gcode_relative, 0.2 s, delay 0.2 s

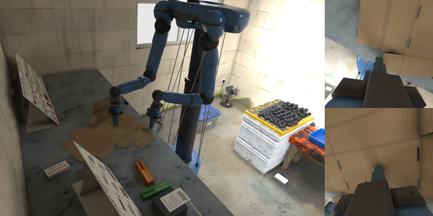R 521 -89 857, 12 21 -97, 26 -95 -17, 0. L 343 88 876, 20 6 -98, 27 -96 -1, 0. Base. Camera 1040 1020 1739, -55 -66 -52, -79 60 8

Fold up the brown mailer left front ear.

T1 G91 G1 X0.0 Y0.0 Z0.0 A0.0 B0.0 C0.0 S0.3
T2 G91 G1 X5.5 Y-18.0 Z10.7 A-2.0 B-0.3 C0.0 S0.0
